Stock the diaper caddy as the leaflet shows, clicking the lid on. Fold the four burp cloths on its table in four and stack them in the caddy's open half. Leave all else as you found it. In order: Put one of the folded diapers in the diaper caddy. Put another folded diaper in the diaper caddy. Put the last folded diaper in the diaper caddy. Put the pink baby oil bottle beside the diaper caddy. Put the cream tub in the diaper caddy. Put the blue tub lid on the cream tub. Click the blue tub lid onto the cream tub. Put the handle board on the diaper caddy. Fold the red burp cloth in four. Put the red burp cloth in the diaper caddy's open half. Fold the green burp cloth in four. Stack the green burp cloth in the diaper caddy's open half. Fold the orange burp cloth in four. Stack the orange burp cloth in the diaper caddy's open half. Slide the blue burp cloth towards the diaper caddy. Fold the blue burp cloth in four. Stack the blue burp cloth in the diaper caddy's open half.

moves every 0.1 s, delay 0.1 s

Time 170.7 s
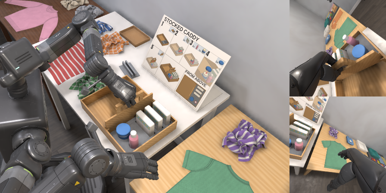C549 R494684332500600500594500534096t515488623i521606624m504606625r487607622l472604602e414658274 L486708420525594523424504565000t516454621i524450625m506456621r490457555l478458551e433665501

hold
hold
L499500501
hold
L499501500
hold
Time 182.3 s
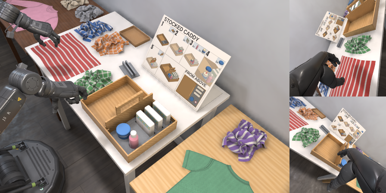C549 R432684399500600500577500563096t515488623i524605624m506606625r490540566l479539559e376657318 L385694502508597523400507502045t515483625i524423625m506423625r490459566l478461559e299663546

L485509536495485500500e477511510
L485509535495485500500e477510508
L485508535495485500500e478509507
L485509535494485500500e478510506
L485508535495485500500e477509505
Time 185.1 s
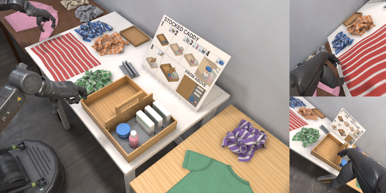C549 R432684400500600500577500563096t515488623i524605624m506606625r490540566l479539559e376657318 L360715565500600500423500436045t515483625i524423625m506423625r490459566l478461559e263681553

R503503500503501502500e504510499
R505506500504502503500e507516497
R507509501506503504500e510520497
R509512503508504505500e513523497
R510516506509504507500e518528499
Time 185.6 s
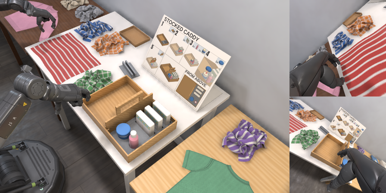C549 R434687400495600507580499561096t515488623i524605624m506606625r490540566l479539559e379662317 L360715565501600500423500437045t515483625i524423625m506423625r490459566l478461559e263681553

R511519510509504508500e522531502
R512522516509504510500e525534505
R511524522510503511500e528536510 Le500496499
R509525530509502511500e532538515
R507524539508501511500e535535522
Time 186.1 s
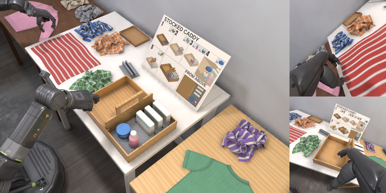C549 R440698409479595525583504556096t515488623i524605624m506606625r490540566l479539559e390678319 L360715565500600500423500437045t515483625i524423625m506423625r490459566l478461559e263681553

R503525547506499511500e538533529
R499523553505498510500e537527534
R494520560503497509500e537522541
R489515565501496507500e537514548
R483513568498496505500e535507553 L499498500500500500500
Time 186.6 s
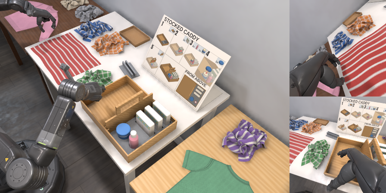C549 R439709435462587532580514559096t515488623i524605624m506606625r490540566l479539559e409694335 L360715565500600500423500436045t515483625i524423625m506423625r490459566l478461559e263680553

R478510568496495502500e532499557
R474507566495495500500e527492559
R472505563494495497500e522486560
R471503558493496494500e516479559
R471502553492496491500e511474559
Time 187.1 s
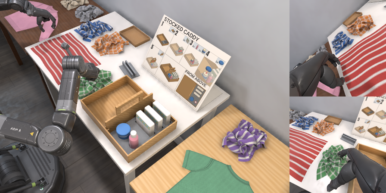C549 R427714469458589520574520564096t515488623i524605624m506606625r490540566l479539559e424693364 L360715565500600500423500436045t515483625i524423625m506423625r490459566l478461559e263680553

R472501547492497489500e505470556
R475501541493498488500e500469551
R478500535494499487500e495467547
R482499529495500487500e492469541
R486497523496500487500e490472535
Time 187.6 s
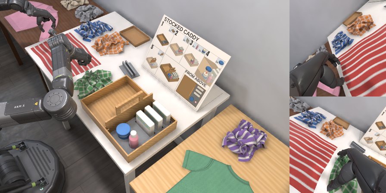C549 R415716490477597506575514565096t515488623i524605624m506606625r490540566l479539559e426678392 L360715566500600500423500436045t515483625i524423625m506423625r490459566l478461559e263680553

R489498519496500487500e489475531
R492498515497500488500e489479526
R495497511498501490500e490481519
R497497507499501493500e492487514
R498497504499500495500e494492511
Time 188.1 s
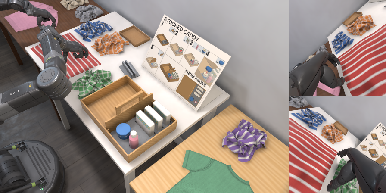C549 R412715499497600501577502564096t515488623i524605624m506606625r490540566l479539559e421665406 L360715566500600500423500436045t515483625i524423625m506423625r490459566l478461559e263680553

Re497497506
R499499500500500499500
hold
hold
hold
hold
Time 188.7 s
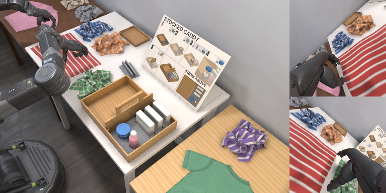C549 R411715500500600500577500563096t515488623i524605624m506606625r490540566l479539559e419663409 L360715566500600500423500436045t515483625i524423625m506423625r490459566l478461559e263680553

hold
R500499498
R500498497
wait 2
R500499499
hold
Rt500502500i500496501m500498500 L500499499
R500500499t500507501i500490501m500493500 L500500499
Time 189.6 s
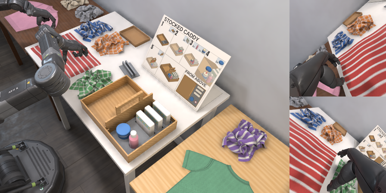C549 R411715500500600500577500564096t515488623i524605624m506606625r490540566l479539559e419663408 L360715566500600500423500436045t515483625i524423625m506423625r490459566l478461559e263680553

R499502499t500511501i500486501m500488500 L499502499
R499505499t500514501i500488500m500488500 L499504499
R499507499t500512500i500489500m500488500 L499506500
R500509499t500511500i500489500m500488500 L499508500
R499511499t500513500i500489500m500488500 L498511500
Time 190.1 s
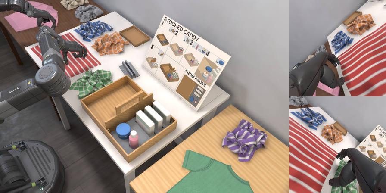C549 R411717500500600500577500564072t515503624i524588626m506592625r490540566l479539559e420664409 L360717566500600500423500437045t515483625i524423625m506423625r490459566l478461559e262681553

R499512499t500506500i500496500m500489500 L498512500
R499513500t500504500i500496500m500495500 L499513500
R499513500t500503500m500496500 L499513500
R499513499 L499513500
R499513499t500502500i500498500e500503503 L498512500
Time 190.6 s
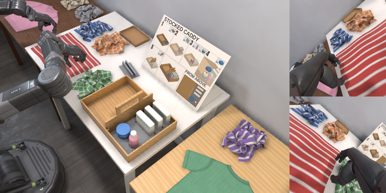C549 R411723500500600500577500564050t515513624i524579626m506579625r490540566l479539559e420667410 L359723567500600500423500436045t515483625i524423625m506423625r490459566l478461559e261684553

R499513500t500507499i500495499m500495499r500501498l500500499 L498512500
R499512500t500501500i500499500m501500500r500501500l500500501 L498512500
R499512500i500501500m500501500l500500501 L499512501
R499511499r500500501 L499510501
R499510499t500499500m500501500 L499509500
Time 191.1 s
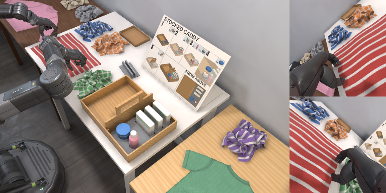C549 R411730501500600500577500563043t515518624i524575625m506576625r490541566l478539560e421670411 L358731567500600500423500437045t515483625i524423625m506423625r490459566l478461559e260686553

R499507499 L499506499
R499504499 L499504499
R500502499
hold
hold
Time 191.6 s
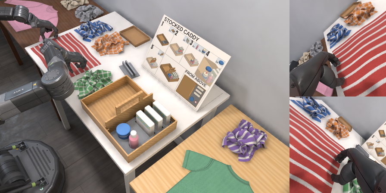C549 R410734501500600500577500564045t515517624i524577625m506577625r490540566l478539560e421672412 L358734568500600500423500436045t515483625i524423625m506423625r490459566l478461559e259688553

hold
hold
hold
L500498498
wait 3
L500499498
R500500499 L500500498
R500501499 L500502499
R499502498 L500503499
R499502498 L500503499
R500502498 L500502499
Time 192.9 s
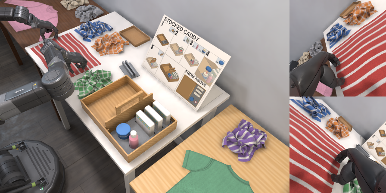C549 R410735501500600500577500563045t515517624i524577625m506577625r490540566l478539560e421672412 L358735568500600500423500436045t515483625i524423625m506423625r490459566l478461559e259688553

R500502499 L500501499
L500500499
hold
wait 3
R500500499 L500499499
L500500499
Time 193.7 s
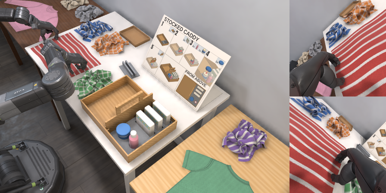C549 R410736501500600500577500564045t515517624i524577625m506577625r490540566l478539560e421673412 L358736568500600500423500436045t515483625i524423625m506423625r490459566l478461559e259688553

hold
hold
L499500498500500501500m501500500
hold
hold
L500499499m500499500
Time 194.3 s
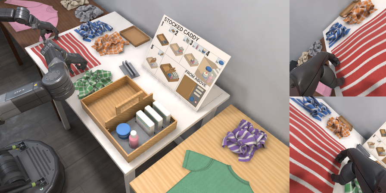C549 R410736501500600500577500564045t515517624i524577625m506577625r490540566l478539560e421673412 L358737568500600500423500436045t515483624i524423625m507423625r490459566l478461559e260688553

hold
Rt500505500i500495500m500495500 Lt500495500i500505500m500505500
Lm500504500
Rt500505500i500495500 Lt500495500i500505500m500505500
Rt500504500i500495500m500496500 Lt500495500i500506500m500505500
Rt500504500i500495500m500496500
Rt500504500i500494500m500496500 Lt500495500i500506500m500504500
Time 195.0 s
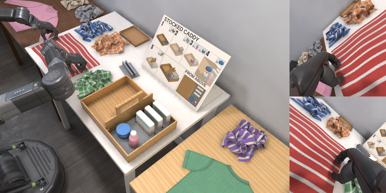C549 R410736501500600500577500564033t515522624i524570626m506571625r490540566l478539560e421673412 L358737568500600500423500436033t515478625i524430626m507430625r490459566l478461559e260688553

Rt500504500i500494500m500496500 Lt500495500i500506500m500504500
Rt500505500i500494500m500496500 Lt500495500i500506500m500504501
Rt500505500i500494500m500496500 Lt500495500i500506500m500504501
Rt500505500i500494500m500496501 Lt499495500i500506500m500505500
Rt500505500i500494500m500496501 Lt499495500i500506500m500506500
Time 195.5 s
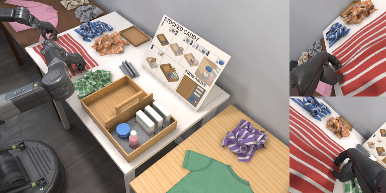C549 R410736501500600500577500564021t515527625i524562626m506565625r490540566l478539560e421673412 L358736568500600500423500436021t516472625i524437626m507435626r490459566l478461559e260688553

Rt500505500i500494500m500495500 Lt500494500i500507500m500506500
R500500498t500505500i500493500m500494500 Lt500494500i499507500m500505500
Rt500505500i500493500m500494500 Lt500494500i499507500m500506500
Rt500506500i499493499m500495500 Lt500494500i500507499m500506500
Rt499506500i499493498m500494500 Lt500493499i500507498m500506499
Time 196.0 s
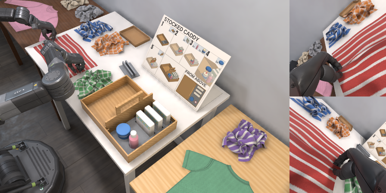C549 R410736501500600500577500564005t516535625i525553626m506556626r490540566l478539560e421673412 L358736568500600500423500436004t515465625i524447626m507444626r490459566l478461559e260688553

Rt499506499m500494499 Lt500491499m500507499
Rt500508499m500494499 Lt500496499m500507499
Rt500503499m500493499 L500501499t500494498i499502499m499503498
Rt501518494i497492497m499492496r500500498l501500499 Lt501480493i496509497m498509495r500500499l501500499
Rt503532486i495485494m498486492r500500497l501500497 Lt503466485i494515494m498515491r500500497l501500498
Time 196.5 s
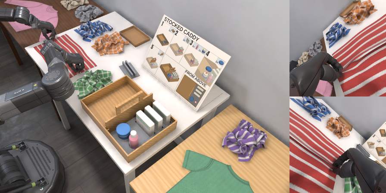C549 R410736501500600500577500563001t515535626i525550626m507551627r490540566l478539560e421673412 L358736568500600500423500437001t515464626i525449626m507447626r490459566l478461559e260688553

Rt505543477i493480490m497481487 Lt506457478i493521490m498520488l501500497
Rt505542478r500500497l501500497 Lr500500497
Ri491483491m499481488r500500497l501500497 Lt508458478r500500497l500500498
Ri493481491 Ll500500498
Rr500500497l500500498 Lr500500497l500499498
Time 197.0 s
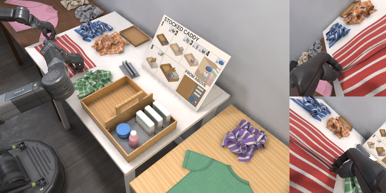C549 R410736501500600500577500564000t515538625i525549625m506552626r490540562l479539556e421673412 L358736568500600500423500437000t514462625i524449626m506449626r490460561l479460556e260688553

Rl500500498 Ll500499498
Ri493481490r500501497l500500498 Lr500500497l500499498
Rr500501497l500501498 Ll500499498
Rl500501498 Lr499499498l500499498
R500498499t505541478r500501498 L499499499
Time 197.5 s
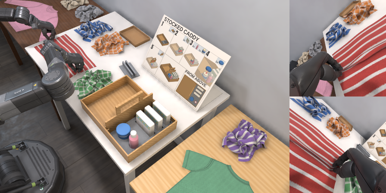C549 R410736501500600500577500564000t515538625i525549625m506552626r490541558l479540552e421673412 L358736568500600500423500437000t514462625i524449626m506449626r491460558l478459552e260688553

R501495499l500501499 L499496499
R501491499m498480488r499501499 L499492500r500499499
R501486499r499501499 L500486500
R501481499r499502499 L500481500r500499499e500492500
R502479499e497488497 L500479499r500498499e501491500
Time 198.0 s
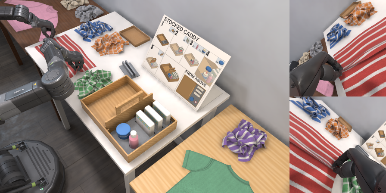C549 R410732501500600500577500564000t515538625i525548625m506552626r490542556l478541551e421672412 L358733568499600500423499437000t514462625i524449626m506449626r490458556l478458551e260688553

R503479500 L500478500e501493500
R503478501500499499500 L501477501e503494500
R503480502 L502480502500499500500e503493500
R505478503 L503478502
R506481503 L504480503
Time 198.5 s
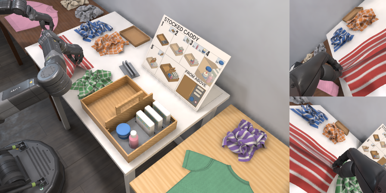C549 R412722503501600500577500564000t515538625i525548625m506552626r489543556l478541551e420666411 L359722569500600500423500436000t514462625i524449626m506449626r490457556l478458551e261684553

R508481504 L506480504
R509481505 L507481505
R509480505 L507481505
R509481505 L507481505
R509482505 L507481505
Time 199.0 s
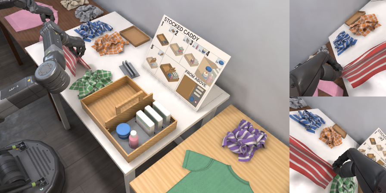C549 R416713506501600500577500564000t515538625i525549625m506552626r489543556l478541551e418663412 L362713571500600500423500436000t514462625i524449626m506449626r490457556l478458551e265680553

R510483507 L509483506
R511485508 L510485508
R513487509 L512487509
R514488509 L513488510
R513490508 L512490509
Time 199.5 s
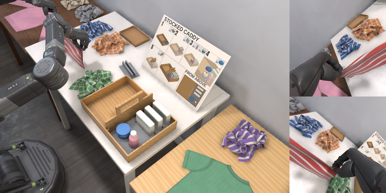C549 R421705510500600500577500564000t515538625i525548625m506552626r489543556l478541551e417661415 L367706576500600499423499436000t514462625i524449626m506449626r490457556l478458551e271677554

R511492507e496498506 L510491507
R508494505 L507493505
R505495503 L504495503
R503498500 L502497501
hold
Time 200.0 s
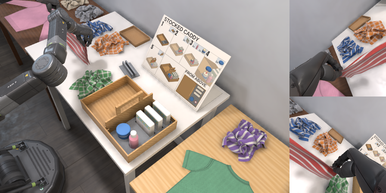C549 R425703514501600500577500564000t515538625i525548625m506552626r489543556l478541551e415661418 L371703579500600500423499436000t514462625i524449626m506449626r490457556l478458551e277676553

R501499498
hold
hold
hold
hold
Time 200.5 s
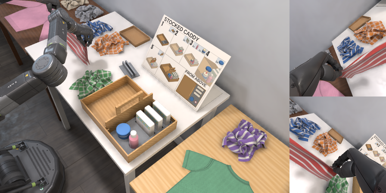C549 R426703514501600500577500564000t515538625i525548625m506552626r489543556l478541551e415661418 L372703579500600500423500436000t514462625i524449626m506449626r490457556l478458551e278676553

hold
hold
hold
hold
hold
